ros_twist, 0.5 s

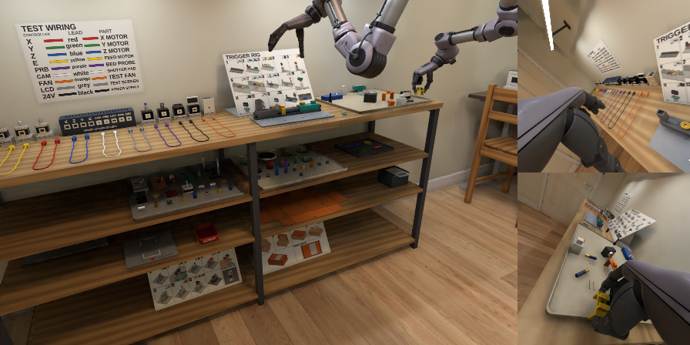R 393 -465 898, 5 10 -99, 58 81 11, 21, tips 13 21 124, 23 69 125, 5 44 70, -11 40 62, -27 38 56. L 472 334 1141, 12 23 -97, -62 -74 -25, 96, tips 15 12 123, 26 -105 124, 5 -106 125, -16 -106 122, -40 -102 103. Base. Camera -547 1204 1236, 75 -53 -39, -59 -80 -5

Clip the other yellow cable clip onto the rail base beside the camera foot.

right_twist: {linear: {x: 0.029, y: 0.054, z: 0.053}, angular: {x: -0.04, y: 0.09, z: -0.66}}
right_gripper: {position: 0.006}
right_thumb: {thumb_x: 0.001, thumb_y: 0.003, thumb_z: -0.001}
right_index: {index_x: 0.000, index_y: -0.003, index_z: 0.000}
right_middle: {middle_x: 0.000, middle_y: 0.000, middle_z: -0.009}
right_ring: {ring_x: 0.000, ring_y: 0.001, ring_z: -0.006}
right_little: {little_x: 0.000, little_y: 0.001, little_z: -0.006}
left_twist: {linear: {x: 0.000, y: 0.000, z: 0.000}, angular: {x: 0.00, y: 0.00, z: 0.00}}
left_gripper: {position: 0.096}
left_thumb: {thumb_x: 0.000, thumb_y: 0.000, thumb_z: 0.000}
left_index: {index_x: 0.000, index_y: 0.000, index_z: 0.000}
left_middle: {middle_x: 0.000, middle_y: 0.000, middle_z: 0.000}
left_ring: {ring_x: 0.000, ring_y: 0.000, ring_z: 0.000}
left_little: {little_x: 0.000, little_y: 0.000, little_z: 0.000}
cmd_vel: {linear: {x: 0.000, y: 0.000}, angular: {z: 0.000}}
